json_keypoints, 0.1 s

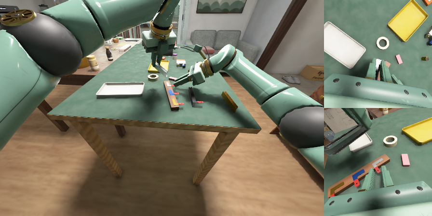R 791 30 36, 8 82 -57, 100 -10 0, 22. L 795 130 118, 34 23 -91, 59 -80 2, 12. Camera 329 16 278, 74 14 -66, 18 -98 0
{"right": {"points": [781.7, -67.7, 104.8, 770.7, 32.5, 36.5, 812.1, 28.4, 36.4]}, "left": {"points": [753.3, 101.7, 227.6, 804.1, 116.8, 118.8, 785.2, 142.3, 118.1]}}

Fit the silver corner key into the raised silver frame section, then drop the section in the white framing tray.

{"right": {"points": [782.4, -62.7, 94.7, 771.6, 37.5, 26.3, 813.0, 33.3, 26.3]}, "left": {"points": [753.1, 101.6, 227.7, 800.5, 121.3, 118.8, 788.7, 137.4, 118.4]}}
